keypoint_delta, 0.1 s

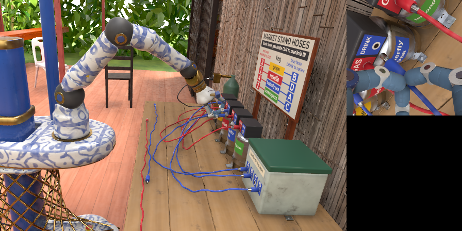R 232 402 1095, 62 79 4, -79 62 -4, 3, tips 0 -7 128, 10 4 133, -10 3 133. Base. Camera 606, 3 36 93, 100 -7 0

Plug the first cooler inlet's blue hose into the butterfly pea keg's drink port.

R509508500499502500506497500t500502500i487495490m513495490 B500500500
